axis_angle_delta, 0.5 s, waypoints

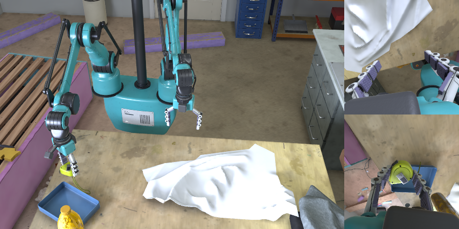R 651 -132 135, -1 0 -100, 53 85 0, 58. L 383 290 193, 0 0 -100, 0 -100 0, 116. Camera 1603 472 1291, -75 -14 -64, -18 98 0

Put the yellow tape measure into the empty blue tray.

right position: 9.2 -1.6 0.6; rotation: 0.00 -0.04 1.00 18.4; gripper: 4.5
left position: 0.0 0.0 0.0
